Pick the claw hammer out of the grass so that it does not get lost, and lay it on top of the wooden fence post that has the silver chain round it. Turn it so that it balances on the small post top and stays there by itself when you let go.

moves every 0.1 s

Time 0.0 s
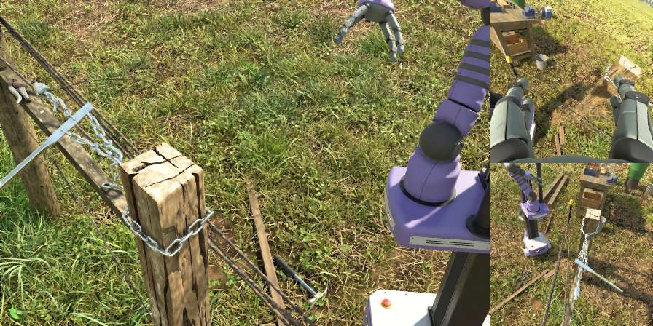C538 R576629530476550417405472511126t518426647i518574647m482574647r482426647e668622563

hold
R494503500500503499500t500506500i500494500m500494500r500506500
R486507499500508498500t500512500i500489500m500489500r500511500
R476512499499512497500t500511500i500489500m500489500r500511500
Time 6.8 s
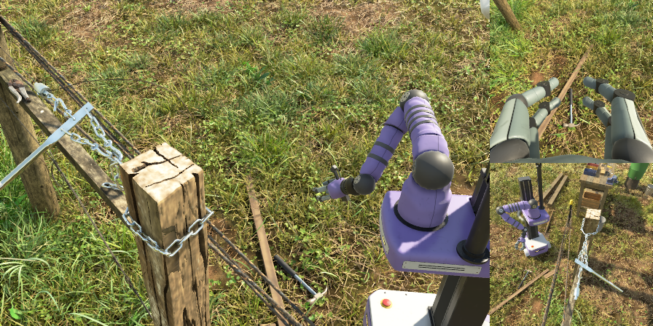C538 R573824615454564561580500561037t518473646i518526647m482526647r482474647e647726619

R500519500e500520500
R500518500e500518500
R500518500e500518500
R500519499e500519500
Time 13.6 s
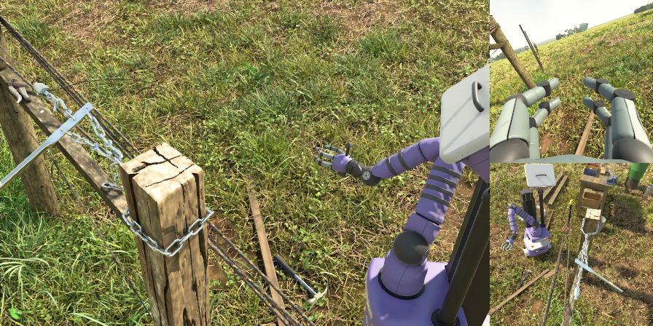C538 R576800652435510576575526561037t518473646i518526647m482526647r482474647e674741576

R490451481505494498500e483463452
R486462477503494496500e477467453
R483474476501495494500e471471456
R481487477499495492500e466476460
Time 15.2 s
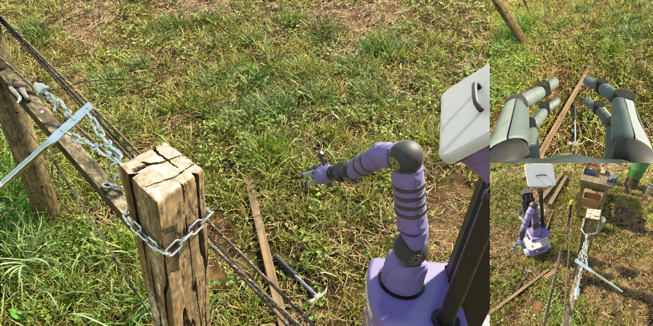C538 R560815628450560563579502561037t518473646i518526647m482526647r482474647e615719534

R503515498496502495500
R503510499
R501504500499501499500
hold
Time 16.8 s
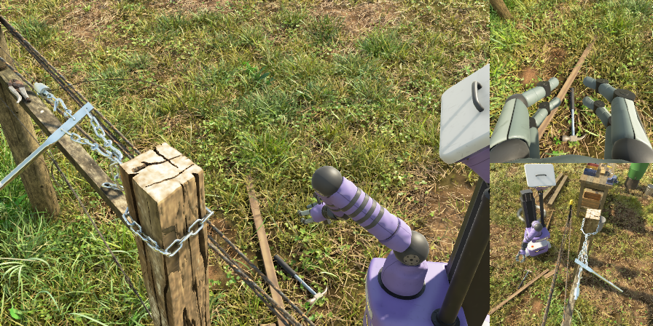C538 R562867626454564561580500560037t518473646i518526647m482526647r482474647e562758551

R505553493e472559516
R505552493e478558514
R506553493e483559513
R506553492e487560510
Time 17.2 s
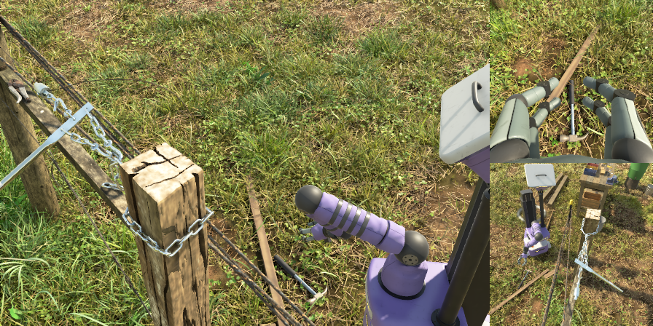C538 R564891623454564561580500560037t518473646i518526647m482526647r482474647e551784557

R506553491e491558508
R506553491e496556508
R506553491e498555506
R506553491e501553502
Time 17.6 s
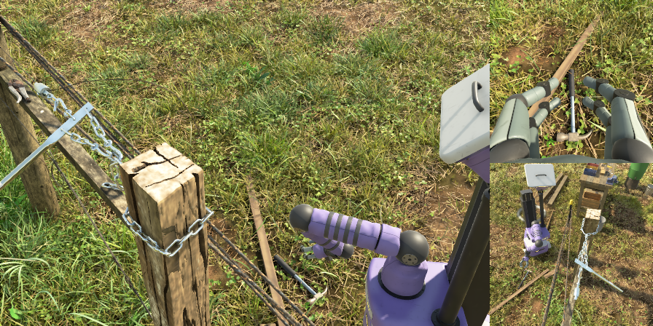C538 R567915619454564561580500560037t518473646i518526647m482526647r482474647e548809560

R506553492e505552502
R506553492e508550502
R506553492e510549500
R505553493e512547499
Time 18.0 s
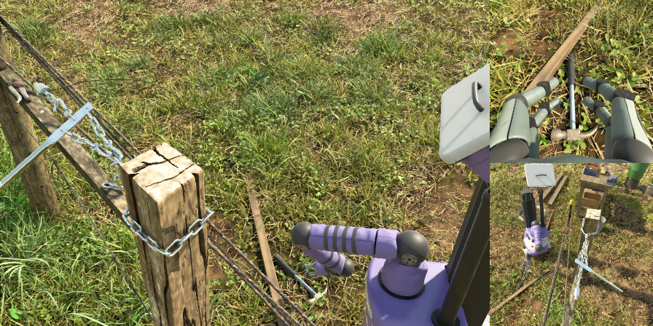C538 R569939616454564561580500560037t518473646i518526647m482526647r482474647e552832560

R504553494500499500500e515545499
R503551495e517543499
R502544497500500500500e516535499
R501535499e514527499
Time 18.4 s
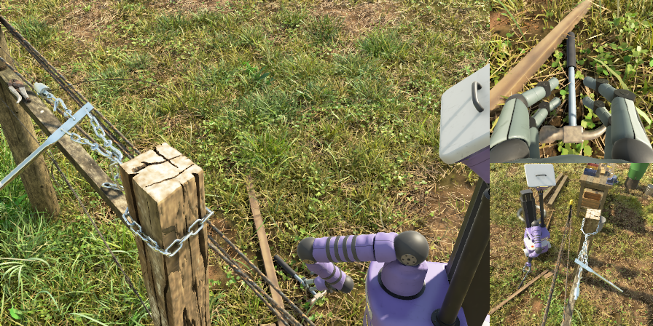C538 R571961614454564561580500560037t518473646i518526647m482526647r482474647e559850560

R500524499
R501515500
R500507500
R500502500
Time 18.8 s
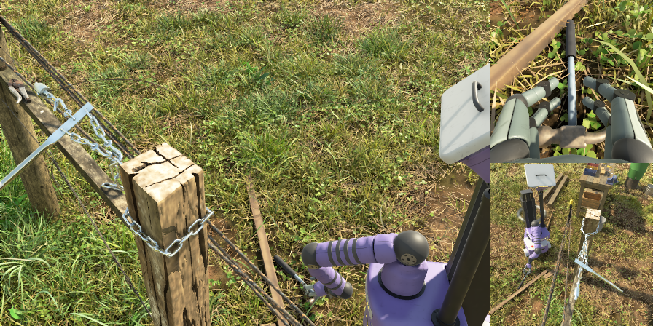C538 R571969614454564561580500560037t518473646i518526647m482526647r482474647e562856560

hold
hold
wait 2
R500502500
R500504500
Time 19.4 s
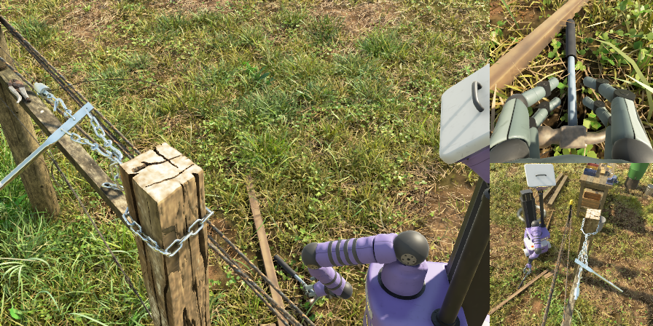C538 R571969614454564561580500560037t518473646i518526647m482526647r482474647e562856560

R500505501
R500504501
R500504500
R500505500e504501506
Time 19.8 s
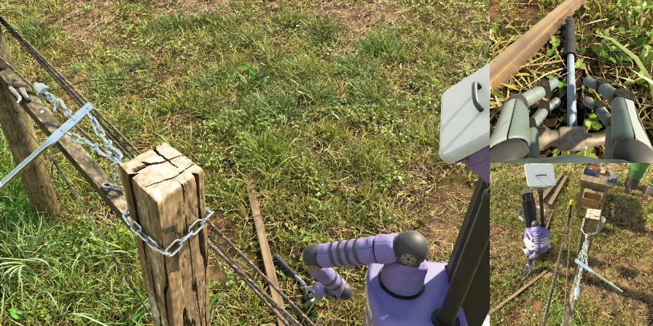C538 R571971614454564561580500560037t518473646i518526647m482526647r482474647e563858560

R500505500e505500510
R500505500e505501510
R500505500
R500504500
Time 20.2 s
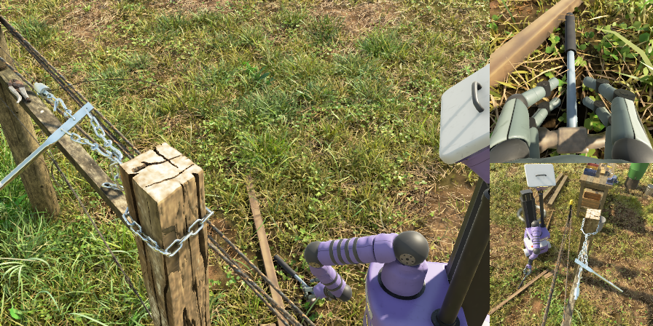C538 R571973614454564561580500560037t518473646i518526647m482526647r482474647e565859564

R500500500
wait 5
R500499500
R499499500
hold
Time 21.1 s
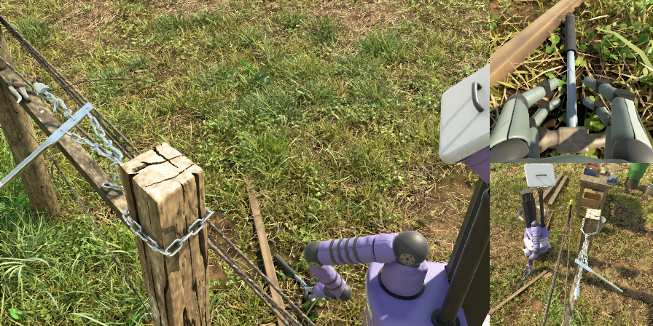C538 R571973614454564561580500560037t518473646i518526647m482527647r482473647e565858564

hold
R500499500
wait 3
Rt500517500i500490501m500491501r500509501
Rm500482494r500518494
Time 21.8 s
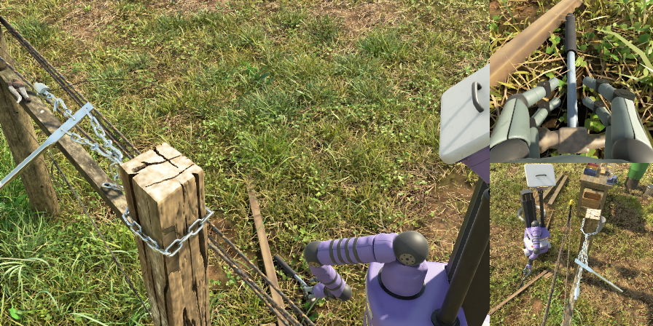C538 R571973614454564561580500560032t518477647i518525647m482525647r482475647e565858564

Ri500489500m500482494r500518494
Ri500489499m500482493r500518493
Rm500483492r500517492
hold
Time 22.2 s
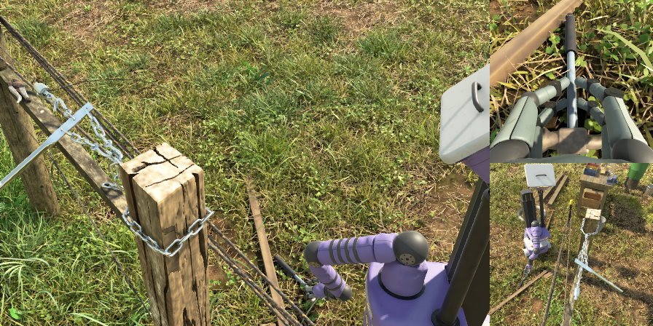C538 R571973614454564561580500560005t518490646i518512647m482514644r482487644e565858564

hold
hold
hold
R500500500
R500502500
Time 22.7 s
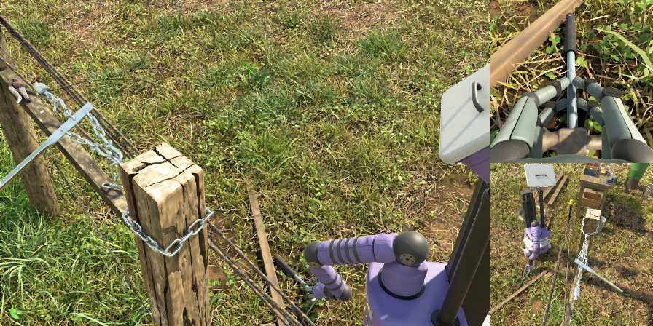C538 R571973614454564561580500560003t518490646i518510647m482514644r482487643e565858564

R500503500
hold
R501499500
R501495500
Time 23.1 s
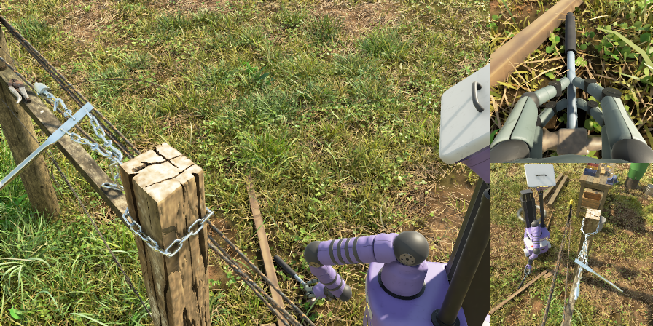C538 R571973614454564561580500560003t518490646i518510647m482514644r482487643e565858564

R500490500
R499484500
R498478500
R499470500
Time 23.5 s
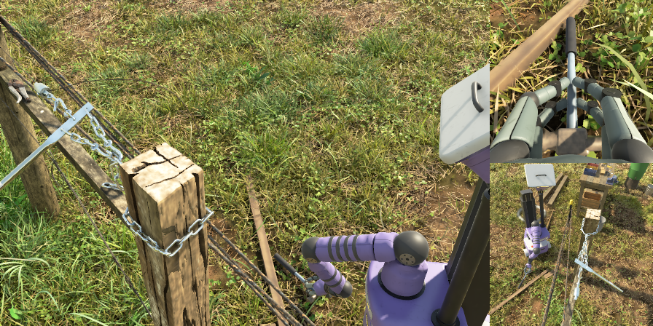C538 R570966614454564561580500560003t518490646i518510647m482513643r482487643e562853565

R497461501e483469499
R495455501499499499500e482463498
R492451501e482456499
R490448501499499499500e484452499
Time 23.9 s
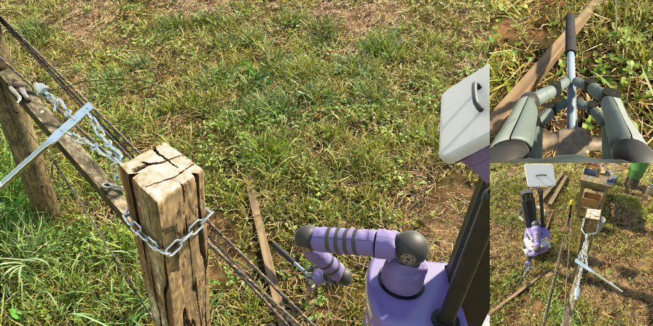C538 R568946614454565560579500561003t518490646i518510647m482513643r482487643e555837564

R488447501499498499500e486450497
R486447502499497500500e489451495
R485448502499497500500
R483448501499497499500
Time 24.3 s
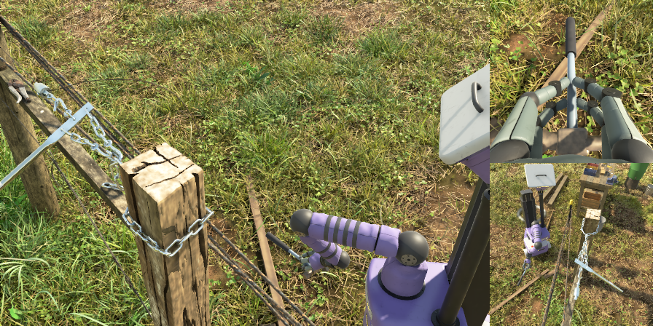C538 R562923615452567557577500564003t518490646i518510647m482513643r482487643e550815563

R482448501500497499500e498444490
R481449500499497500500e501445487
R481449500499496500500e505444487
R482449500499496499500e510442487
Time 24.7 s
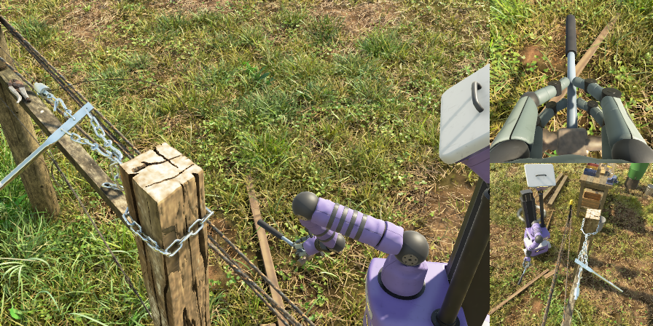C538 R553901615450568553573500569003t518490646i518510647m482513643r482487643e550790557

R482449499499497499500e515441485
R484449499499498499500e520442485
R488453499499498499500e522449486
R492460500
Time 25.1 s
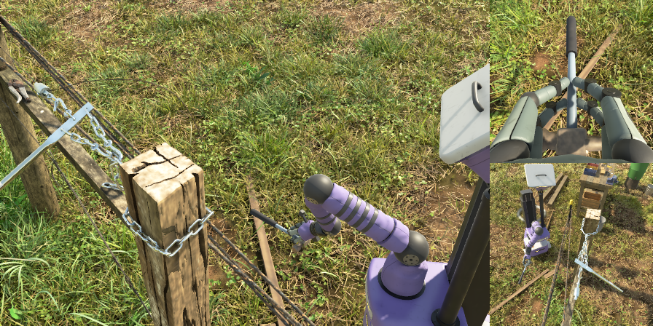C538 R547880614449569551571500571003t518490646i518510647m482513643r482487643e558765551

R496470500
R498478500
R499488500
R500496500
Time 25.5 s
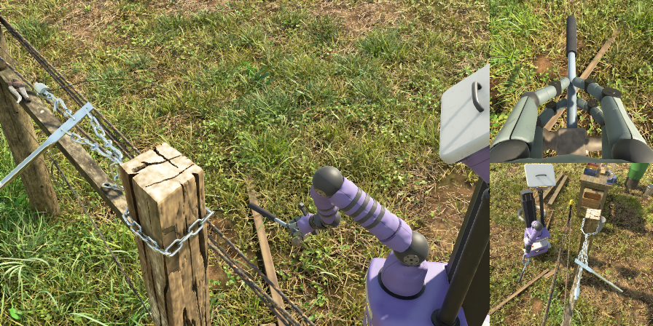C538 R546873614449569551571500571003t518490646i518510647m482513643r482487643e564754548

R500499500500499500500
hold
hold
hold
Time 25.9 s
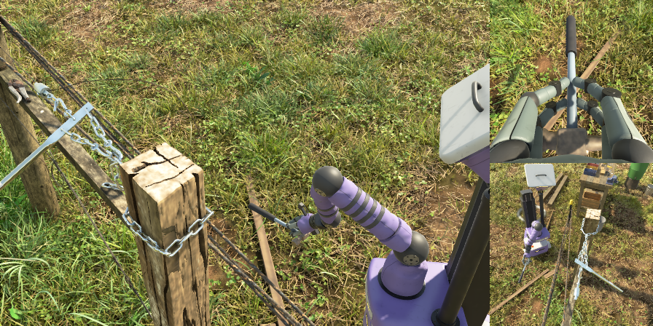C538 R546873614449569551570500571003t518490646i518510647m482513643r482487643e564755549

R501496500
R501492500e500492498
R500486500e499487498
R500482499e499482499
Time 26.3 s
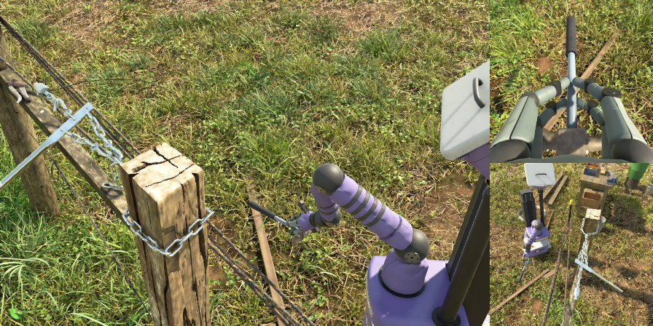C538 R546868614449569551570500572003t518490646i518510647m482513643r482487643e564752548

R501478500e502478500
R500474500e505473499
R500474500e504474498
R500478499e501478499
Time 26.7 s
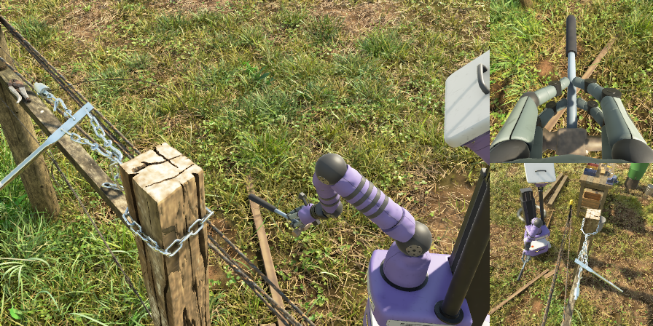C538 R546858614449569551570500571003t518490646i518510647m482513643r482487643e565741548

R501480499e500479500
R501479500e501479500
R500479500e501479500
R500479500e501479500
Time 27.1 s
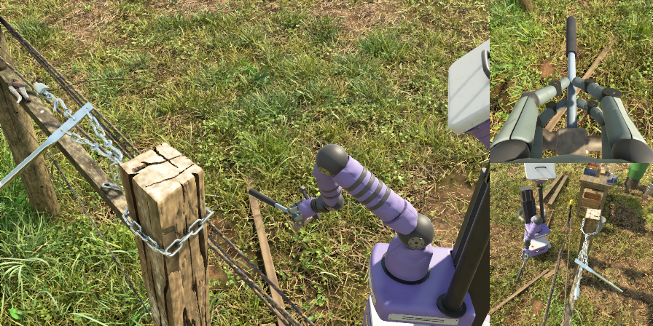C538 R546849614449569550570500571003t518490646i518510647m482513643r482487643e565732548

R500479500e500479500
R500479500e500479500
R500478500e501478499
R501479500e501479499
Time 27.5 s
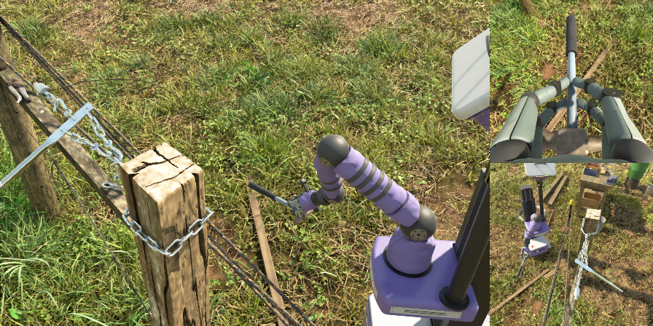C538 R546840614449569551570500571003t518490646i518510647m482513643r482487643e565723548

R501480499e501480500
R500480499e501479500
R500480500e500480500
R500480500e500480500
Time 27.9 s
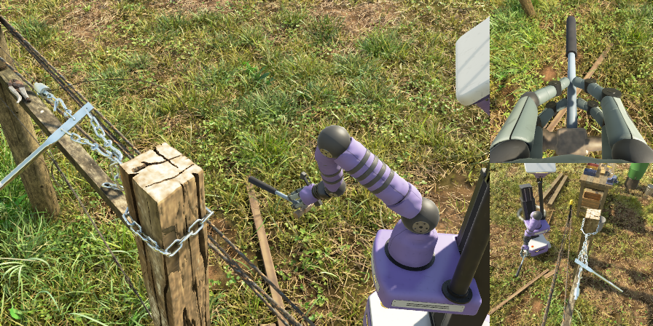C538 R546832614449569551570500571003t518490646i518510647m482513643r482487643e565715548

R501479500e501479500
R501478500e501478500
R501478500e501478500
R500479499e501479500
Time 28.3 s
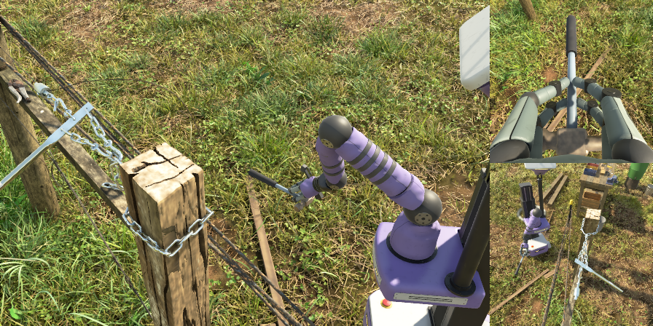C538 R546823614449569551570500571003t518490646i518510647m482513643r482487643e565706548

R500480499e500480500
R500482500e498483500
R500487500e496487501
R501493500e497494501
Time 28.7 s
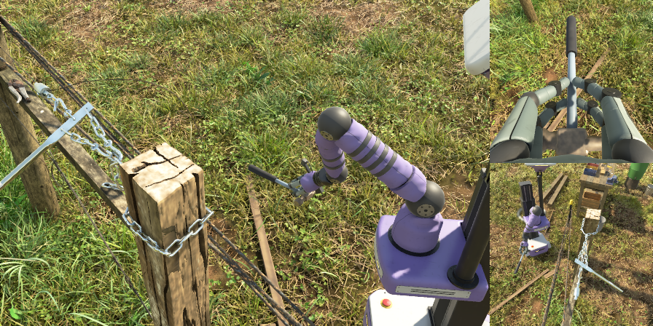C538 R546817614449569551570500571003t518490646i518510647m482513643r482487643e564699548

R501497500e499498500
Re501499500
hold
hold
R500497499
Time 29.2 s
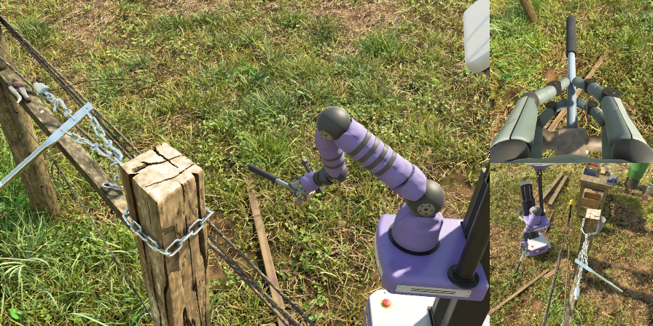C538 R546817614448569551570500571003t518490646i518510647m482513643r482487643e563699548

R500494499e502493499
R501489500e502488500
R501484500e501484500
R500480500e501479500
